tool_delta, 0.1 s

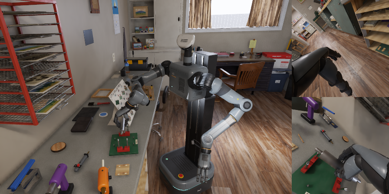R -183 662 1036, -1 100 0, -100 -1 -9, 26, tips 17 26 124, 25 68 125, 6 68 124, -14 67 121. L 317 935 866, 0 100 1, 33 -1 94, 96, tips 17 13 122, 29 -106 123, 6 -107 125, -18 -107 121. Base. Camera 1568, -2 41 91, 100 4 0

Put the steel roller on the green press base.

R507498545500501499485t503532488i499482494m500491497r500495499 L500501499500500500500 B500500500
